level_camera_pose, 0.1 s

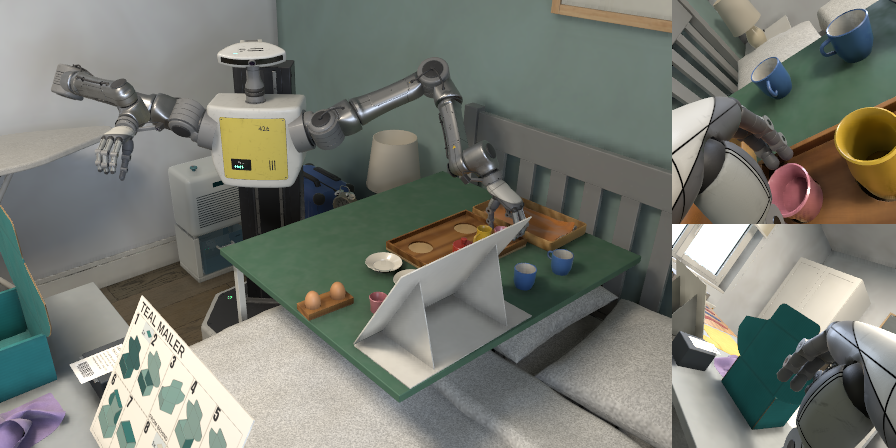R -615 716 1677, -6 81 -58, -10 -58 -81, 69, tips 12 8 134, 25 94 136, 7 93 135, -11 94 131. L 486 932 1712, 0 100 0, -75 0 66, 65, tips 12 -9 134, 26 -90 136, 7 -90 136, -11 -43 68. Base. Camera 978, -1 47 88, 100 1 0
R346679669494581442490442419069t500500500i500500500m500500500r500500500 L621733678500600500425500566065t500500500i500500500m500500500r500500500 B500500500

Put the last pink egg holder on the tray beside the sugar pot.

L621733678500600500425500566064t500498500i500499500m500499499r500499503
